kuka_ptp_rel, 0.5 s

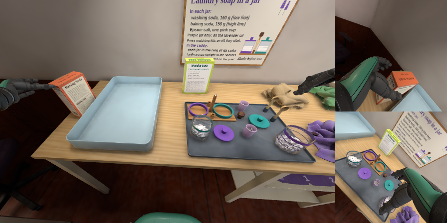R joints 9 67 37 121 83 -97 5, 402 -393 290, -1 0 -100, 97 26 -1, 96, tips 15 -12 123, 21 106 124, 4 106 125, -13 107 122, -28 104 102. L joints 8 36 34 109 30 -55 80, 545 547 241, 87 -27 -41, -30 -95 -1, 89, tips 15 5 124, 21 -98 125, 4 -99 125, -13 -99 121, -28 -99 105. Torso joints 242. Base. Head 3 37. Camera 142 4 497, 71 4 -70, 5 -100 -1

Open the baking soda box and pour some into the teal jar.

R: PTP_REL {A1 0.00, A2 0.02, A3 -0.05, A4 -0.03, A5 0.00, A6 0.04, A7 -0.01}
L: PTP_REL {A1 -2.45, A2 -4.75, A3 -0.14, A4 0.67, A5 -5.85, A6 2.38, A7 1.25}
